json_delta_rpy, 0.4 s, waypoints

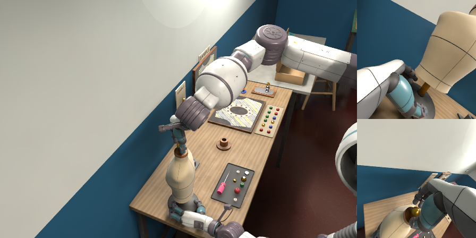R 648 244 1139, 0 -2 -100, 75 -66 1, 39, tips 21 27 153, 34 86 155, 9 86 155. L 621 264 812, 74 -56 -37, -64 -75 -14, 81, tips 24 -8 154, 30 -109 155, 7 -109 155. Base. Camera 127 926 1919, 48 -63 -61, -81 -59 -4

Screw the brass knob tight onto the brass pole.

{"right": {"position": {"x": 0.8, "y": 0.4, "z": -1.5}, "rotation": {"roll": 0.8, "pitch": 0.1, "yaw": 41.4}, "grip": 0.31, "thumb": {"thumb_x": 0.6, "thumb_y": 1.8, "thumb_z": 0.0}, "index": {"index_x": 0.0, "index_y": 0.2, "index_z": 0.0}, "middle": {"middle_x": 0.0, "middle_y": 0.3, "middle_z": 0.1}}, "left": {"position": {"x": -0.3, "y": 0.4, "z": -5.3}, "rotation": {"roll": -0.1, "pitch": 0.7, "yaw": 0.1}, "thumb": {"thumb_x": -2.6, "thumb_y": 0.5, "thumb_z": -0.1}, "index": {"index_x": 0.0, "index_y": -0.2, "index_z": 0.0}, "middle": {"middle_x": -1.6, "middle_y": 0.6, "middle_z": -0.5}}, "base": {"forward": -0.1, "left": 0.2, "turn_left": 0.0}}
